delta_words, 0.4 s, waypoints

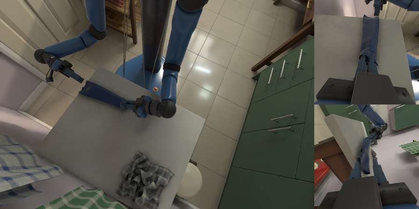R -354 710 353, 86 7 -51, -1 -99 -15, 34. L -84 693 210, -77 59 24, 41 17 90, 9. Base. Camera 1521, 8 95 30, 100 -8 0

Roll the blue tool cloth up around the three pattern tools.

R right 11 down 5 away 23 tipnear 1 cw 4 tipright 2 close 3 L right 0 tipaway 0 close 5 B500500500
